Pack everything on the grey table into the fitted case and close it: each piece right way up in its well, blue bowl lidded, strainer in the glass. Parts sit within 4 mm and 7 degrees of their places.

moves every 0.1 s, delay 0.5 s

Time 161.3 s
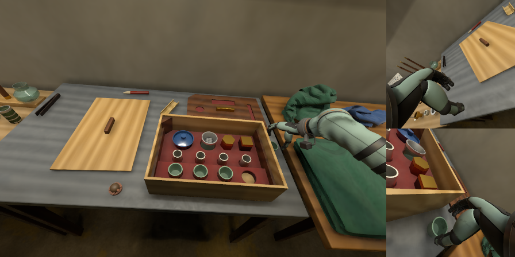C547 R587618347500600500453500588058t512504605i518575605m503575605e630573260 L382589296500600500532500405042t512488605i518433605m503433605e371536202 E481535

Rt500504500i500495500m500495500
Rt500504500i500495500m500495500
Ri500495500m500495500
Rt500499500i500501500m500495500
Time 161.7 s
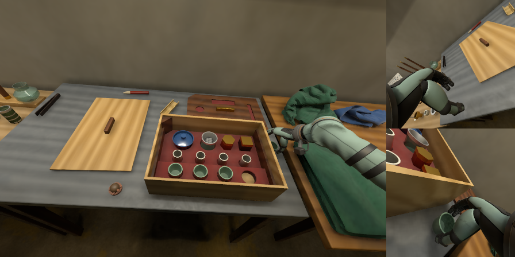C547 R587625347500600500454500589050t513508605i518570605m503573605e629576260 L382589296500600500532499405042t512488605i518433605m503433605e371536202 E481535

Rm500495500
Rt500502500i500499500m500499500
Rt501509499i499495500
Rt501514498i499492499m500498499
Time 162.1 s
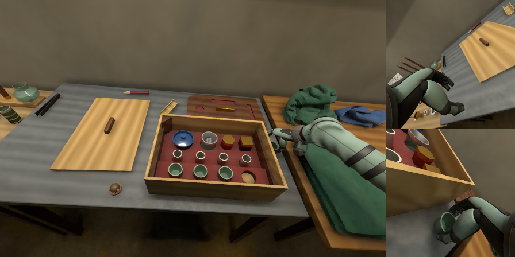C547 R587625347500600500454500589041t513512605i518565605m504566605e629576260 L382589296500600500532499405042t512488605i518433605m503433605e371536202 E481535

Rt501515498i500491499m500496499
R500497499m500495499
R500489499t500514498i500490499m500494499
R500479499i499490498
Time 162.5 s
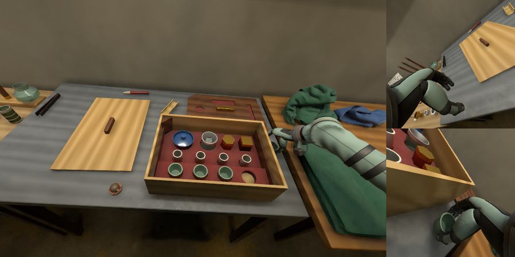C547 R587625347500600500454500589040t513512605i518564605m503564606e629576260 L382589296500600500532499405042t512488605i518433605m503433605e371536202 E481535

R500466499
R499454498500499500500e505475504
R496448495500497500500e504473504
R493449492500494500500e503476503
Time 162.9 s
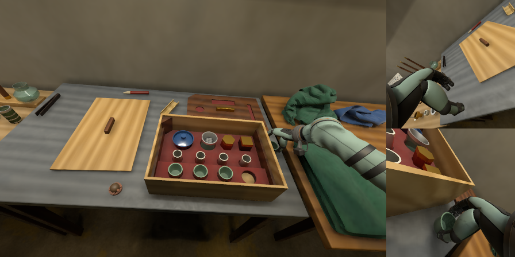C547 R587623347500600500454500589038t513514605i518564606m503564605e629575260 L382589296500600500532499405042t512488605i518433605m503433605e371536202 E481535

R486459484500488500500
R479471476499481500500
R473484470499476500500
R470494466500472500500
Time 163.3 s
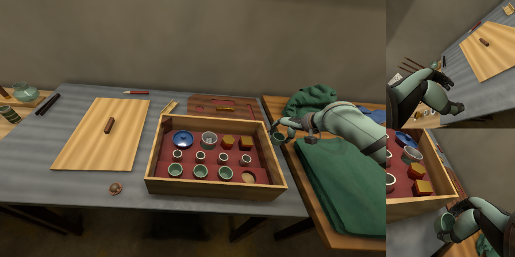C547 R587605346500600500452500588038t512513605i518563605m503564605e631565260 L382589296500600500532499405042t512488605i518433605m503433605e371535202 E481535

R469498465499471500500
R469501465499471501500
R469510465499471501500
R470520466499472500500
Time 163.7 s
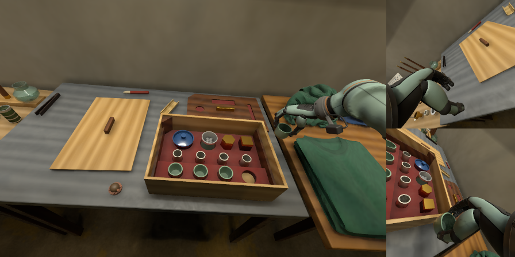C547 R578592337501600500431500572038t512513605i518563605m503564605e632561259 L382589296500600500532499405042t512488605i518433605m503433605e371535202 E481535

R474528471499476500500e495516508
R479533476499480501500
R486529483499487501500
R492520491500493501500
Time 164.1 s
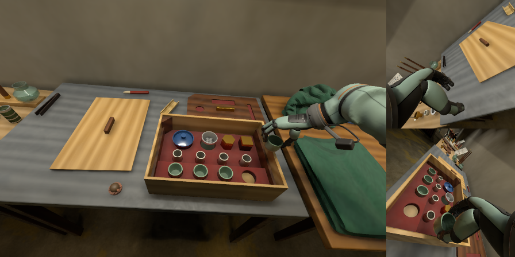C547 R564593321501600501407500536038t512513605i518563605m503564605e632563260 L382589296500600500532499405042t512488605i518433605m503433605e371535202 E481535

R497510495
hold
R500499499
hold
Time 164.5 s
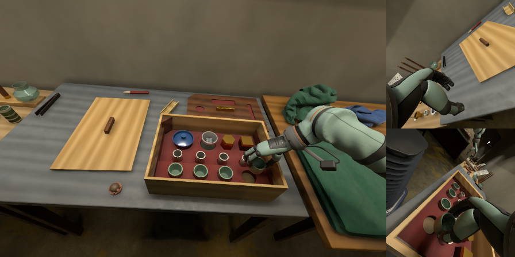C547 R555607311501600500400501507038t512513605i518563605m503564605e630570262 L382589296500600500532499405042t512488605i518433605m503433605e371535202 E481535

R500499499
R500501498
R500504498499500501500
R501505499
R501505499
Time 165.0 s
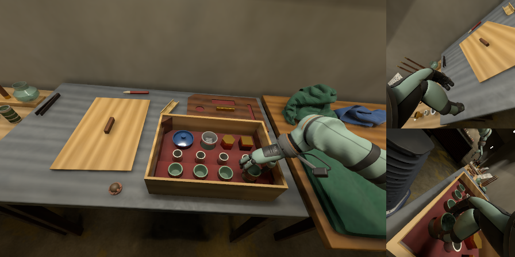C547 R554610310500600500400500504038t512513605i518563605m503564605e630572262 L382589296500600500532500405042t512488605i518433605m503433605e371535202 E481535

R500506499
R500507499
R500507499
R501507499
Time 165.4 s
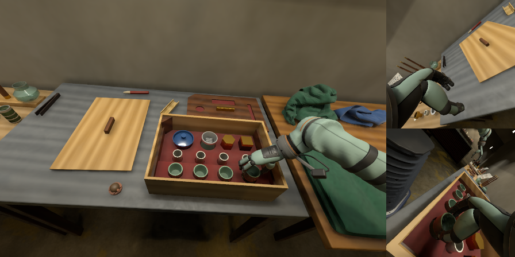C547 R554612310499600499400499504038t512513605i518563605m503564605e629574261 L382589296500600500532499405042t512488605i518433605m503433605e371535202 E481535

hold
R500500499
hold
hold
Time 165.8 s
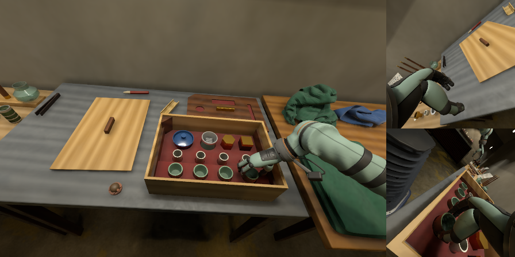C547 R554616310499600499400499504038t512513605i518563605m503564605e629576261 L382589296500600500532499405042t512488605i518433605m503433605e371535202 E481535

Rt500511498i500493499m500496499
Rt500504500i500498500m500499500
Rt500499500i500501500m500501500
Rt500499500i500501500m500502500
Rt500499500i500502500m500502500
Rt500498500i500502500m500503500
Rt500495500i500506500m500506500
hold
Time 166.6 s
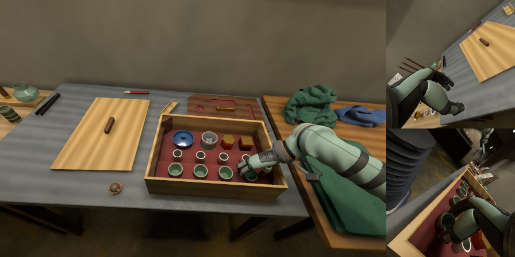C547 R554617310499600499400499504041t512511605i518565605m503565606e629577260 L382589296501600500532499405042t512488605i518433605m503433605e371535202 E481535

Rt501498500
hold
R501497499t500499500i500502500m501502500
R500487500t500499500
R500477503500502500500m500501500
R500474512500507500500
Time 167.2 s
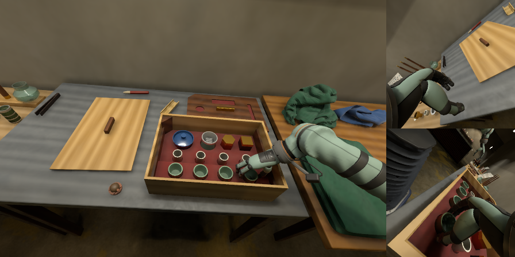C547 R554617310499600499400499504052t512507605i518571605m503571606e629577260 L382589296500600500532499405042t512488605i518433605m503433605e371535202 E481535

R499476523500512500500e498488516
R498480538501518500500
R497484549501523500500t500502500i500497500m500497500
R497485554500526500500t500508500i500492500m500491500
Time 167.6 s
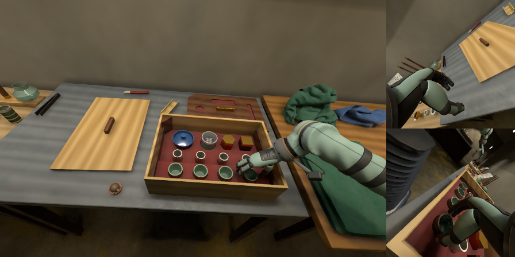C547 R554612311499600499400499506054t513506605i518572605m504573605e629573262 L382589296500600500532499405042t512488605i518433605m503433605e371535202 E481535

R498485555501527500500t500511500i500488500m500488500e486491531
R498485555502528500500t500510500i500495500m500495500e483498531
R497487556502528500500t500503500i500495500m500495500e479501533
R497491557502528500500t500503500e475506534
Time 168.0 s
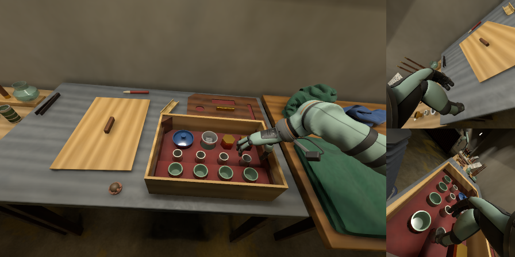C547 R553603327500600499405500531053t513506605i518572605m503572606e627566271 L382589296500600500532500405042t512488605i518433605m503433605e371535202 E481535

R497497557502528500500t500503499i500496499m500497499e471511534
R497507556502528500500t500502500i500499500m500499500e467516532
R496516554502527500500t500501500
R497524550502525500500
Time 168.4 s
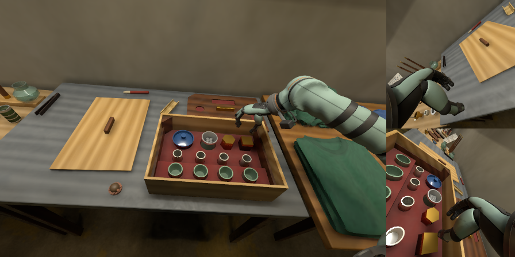C547 R552598352500600499426501567033t513517605i518562605m503563606e620564285 L382589296500600500532500405042t512488605i518433605m503433605e371535202 E481535

R497529547502524499500
R497528544502522499500
R497526540502519499500
R497520529502515499500
